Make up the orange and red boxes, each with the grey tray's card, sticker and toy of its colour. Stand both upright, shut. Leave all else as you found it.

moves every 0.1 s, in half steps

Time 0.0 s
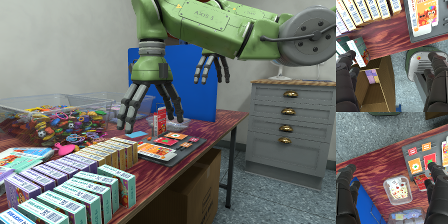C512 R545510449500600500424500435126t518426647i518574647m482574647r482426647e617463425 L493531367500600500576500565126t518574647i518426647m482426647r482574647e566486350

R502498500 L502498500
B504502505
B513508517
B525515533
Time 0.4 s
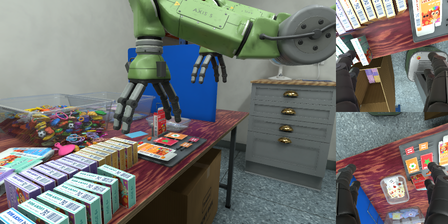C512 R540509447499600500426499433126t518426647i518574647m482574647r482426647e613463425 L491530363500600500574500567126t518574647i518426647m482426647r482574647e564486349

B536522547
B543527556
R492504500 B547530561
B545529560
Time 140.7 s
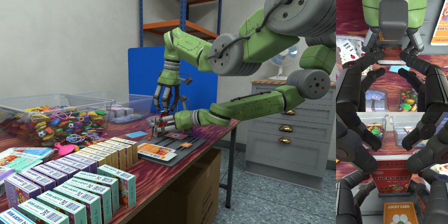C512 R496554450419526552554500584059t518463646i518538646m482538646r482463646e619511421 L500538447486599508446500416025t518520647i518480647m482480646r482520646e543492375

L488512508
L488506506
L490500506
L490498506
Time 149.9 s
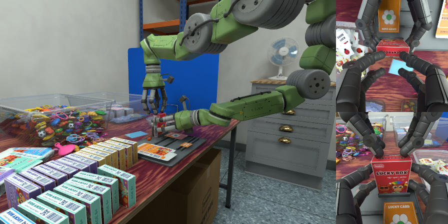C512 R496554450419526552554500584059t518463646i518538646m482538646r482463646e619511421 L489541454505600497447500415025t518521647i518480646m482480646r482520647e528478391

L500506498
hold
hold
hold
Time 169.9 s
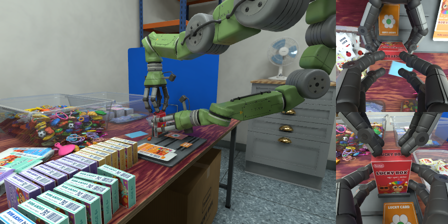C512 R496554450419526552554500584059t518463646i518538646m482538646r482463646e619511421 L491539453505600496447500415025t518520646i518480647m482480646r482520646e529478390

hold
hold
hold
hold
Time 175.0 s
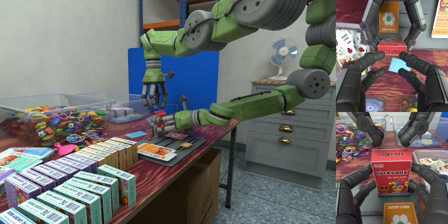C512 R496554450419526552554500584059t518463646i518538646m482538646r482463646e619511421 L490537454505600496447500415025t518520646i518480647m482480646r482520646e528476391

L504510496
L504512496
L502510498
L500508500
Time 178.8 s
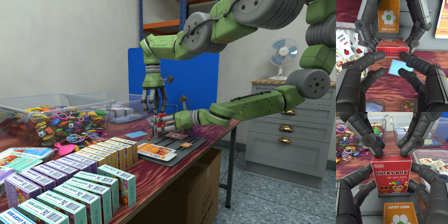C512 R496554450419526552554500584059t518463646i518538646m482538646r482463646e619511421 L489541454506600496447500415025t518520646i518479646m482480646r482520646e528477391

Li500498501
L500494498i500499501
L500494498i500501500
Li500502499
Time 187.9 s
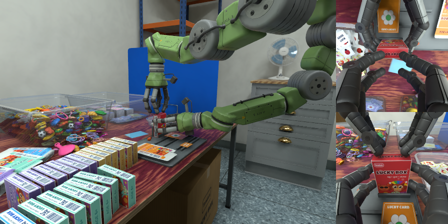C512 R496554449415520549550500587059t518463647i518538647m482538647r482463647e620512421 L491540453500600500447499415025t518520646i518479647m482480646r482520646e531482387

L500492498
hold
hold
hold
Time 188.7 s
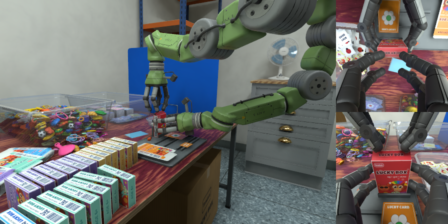C512 R496554449415520549550500587059t518463647i518538647m482538647r482463647e620512421 L491538453500600499448500415025t518520646i518479647m482480646r482520646e531481388

L494486502
L490492506
L488498506
L486506506
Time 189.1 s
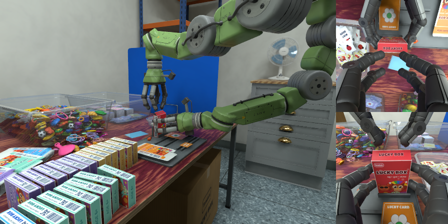C512 R496554449415520549550500587059t518463647i518538647m482538647r482463647e620512421 L489537454501600499449500414025t518520646i518479647m482480646r482520646e529479389

L488512506
L492516504
L496516502
L498510498
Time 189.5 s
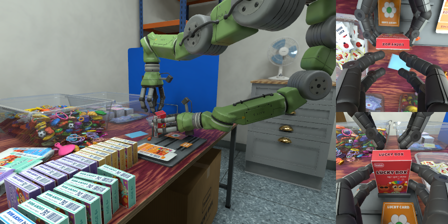C512 R496554449415520549550500587059t518463647i518538647m482538647r482463647e621512421 L487540455501600499449500414025t518520646i518479647m482480646r482520646e528478391

hold
hold
hold
L502502498
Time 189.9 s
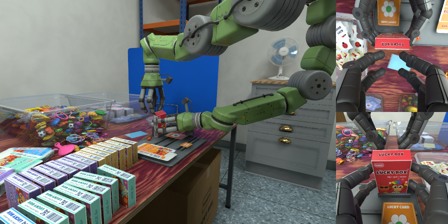C512 R496554449415520549550500587059t518463647i518538647m482538647r482463647e621512421 L486541455501600499449500414025t518520646i518479647m482480646r482520646e528479390

L502504498
hold
L502498498
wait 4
L502500496
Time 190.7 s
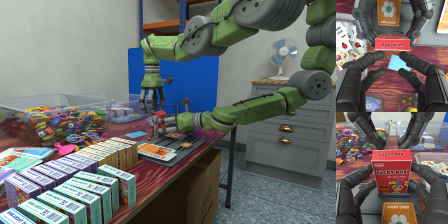C512 R496554449415520549550500587059t518463647i518538647m482538647r482463647e621512421 L487541455501600499449500414025t518520646i518479647m482480646r482520646e528479390

hold
hold
hold
L502498498
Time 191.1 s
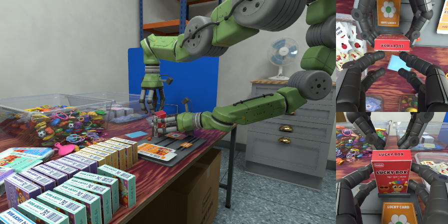C512 R496554449415520549550500587059t518463647i518538647m482538647r482463647e621512421 L487542455501600499449500414025t518520646i518479647m482480646r482520646e528479390

hold
hold
hold
L502498498
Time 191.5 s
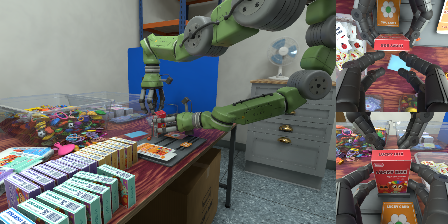C512 R496554449415520549550500587059t518463647i518538647m482538647r482463647e621512421 L487542455501600499449500414025t518520646i518479647m482480646r482520646e528479390

hold
hold
hold
L500496500
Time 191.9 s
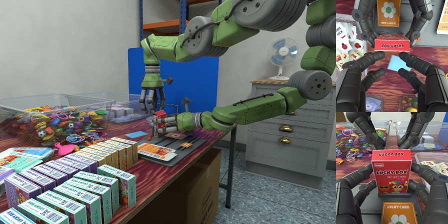C512 R496554449415520549550500587059t518463647i518538647m482538647r482463647e621512421 L487542455501600499449500414025t518520646i518479647m482480646r482520646e528480390

L498496500
L498496500
L498496498
L500494498
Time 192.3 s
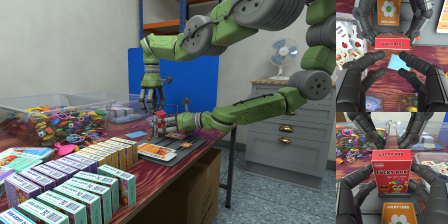C512 R496554449415520549550500587059t518463647i518538647m482538647r482463647e621512421 L486541455501600499449500414025t518520646i518479647m482480646r482520646e528479390

hold
hold
hold
L502492498
L504486498
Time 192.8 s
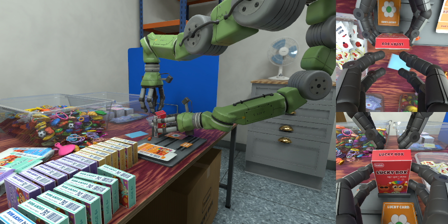C512 R496554449415520549550500587059t518463647i518538647m482538647r482463647e621512421 L487540455501600499449500414025t518520646i518479647m482480646r482520646e528479390

L508482496
L512482492
L516488488
L518496488
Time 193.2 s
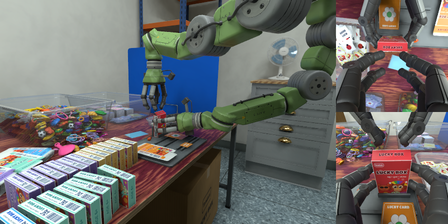C512 R496554449415520549550500587059t518463647i518538647m482538647r482463647e621512421 L489537454501600500449500414025t518520646i518479647m482480646r482520646e530479389

L514504490
L510508494
L506510494
L504508498
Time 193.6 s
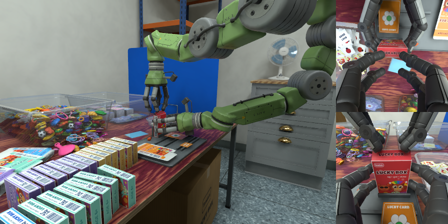C512 R496554449415520549550500587059t518463647i518538647m482538647r482463647e620512421 L491539453501600499449500414025t518520646i518479647m482480646r482520646e531481387

L502506498
L500504498
hold
L500500500
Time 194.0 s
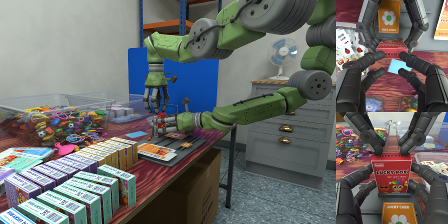C512 R496554449415520549550500587059t518463647i518538647m482538647r482463647e620512421 L491540453501600499449500414025t518520646i518479647m482480646r482520646e531481387

L500500500
hold
hold
hold
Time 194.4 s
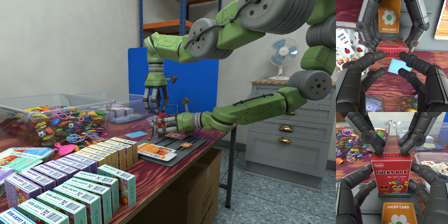C512 R496554449415520549550500587059t518463647i518538647m482538647r482463647e620512421 L491540453501600499449500414025t518520646i518479647m482480646r482520646e531481388

L500500498
hold
L500500498
L500502500
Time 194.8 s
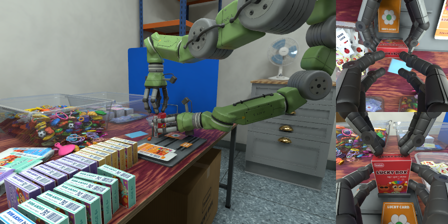C512 R496554449415520549550500587059t518463647i518538647m482538647r482463647e620512421 L490541453501600499449500414025t518520646i518479647m482480646r482520646e531481388

hold
L500502500
hold
hold
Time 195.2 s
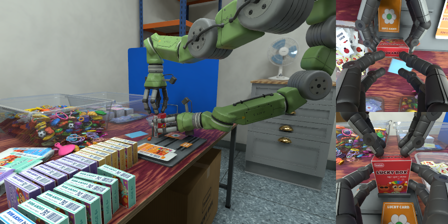C512 R496554449415520549550500587059t518463647i518538647m482538647r482463647e620512421 L490541453501600499449500414025t518520646i518479647m482480646r482520646e531481388

hold
hold
Li500500499
hold
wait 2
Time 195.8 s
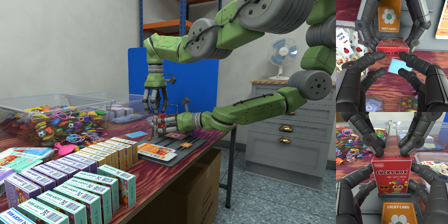C512 R496554449415520549550500587059t518463647i518538647m482538647r482463647e620512421 L490541453501600499449500414025t518520646i518480646m482480646r482520646e531481388

hold
L500496498
L500494498
L502494498
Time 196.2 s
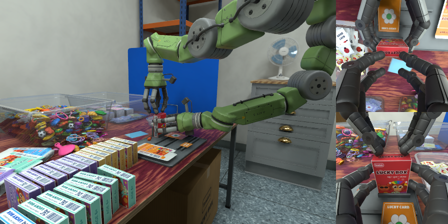C512 R496554449415520549550500587059t518463647i518538647m482538647r482463647e621512421 L490540453501600499449500414025t518520646i518479646m482480646r482520646e530481388

L502494498
L502494498
hold
hold
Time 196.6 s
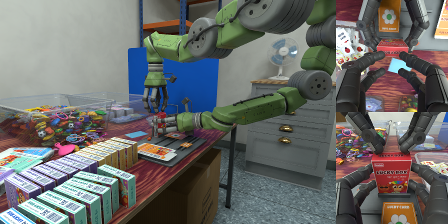C512 R496554449415520549550500587059t518463647i518538647m482538647r482463647e621512421 L490540453501600499449500414025t518520646i518479646m482480646r482520646e531481388

hold
L502494498
L502490496
L502486496
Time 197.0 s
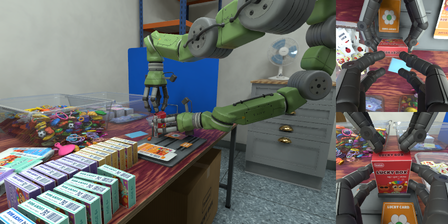C512 R496554449415520549550500587059t518463647i518538647m482538647r482463647e620512421 L490539453501600499449500414025t518520646i518479646m482480646r482520646e531481388

L502484498
L502484498
L504484498
L502488498
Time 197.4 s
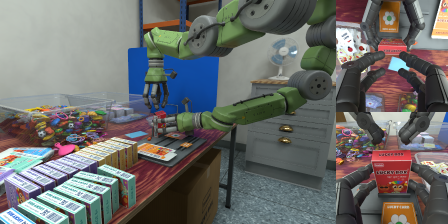C512 R496554449415520549550500587059t518463647i518538647m482538647r482463647e620512421 L491536453501600500449500414025t518520646i518479646m482480646r482520646e531480388

hold
hold
hold
L502508498
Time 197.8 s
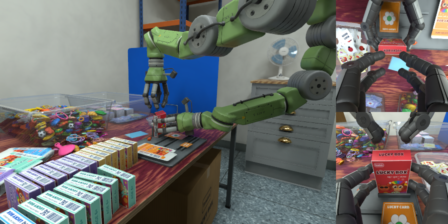C512 R496554449415520549550500587059t518463647i518538647m482538647r482463647e620512421 L491536453501600499449500414025t518520646i518479646m482480646r482520646e531479388

L502516498
L502516498
L502510498
L502508498
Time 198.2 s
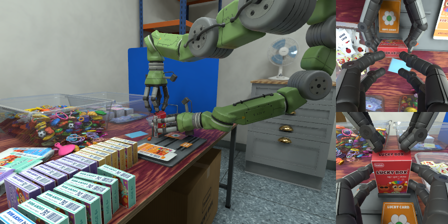C512 R496554449415520549550500587059t518463647i518538647m482538647r482463647e620512421 L491539453501600499449500414025t518520646i518479646m482480646r482520646e531481388

L500508498
L498506498
L498504500
L500504500
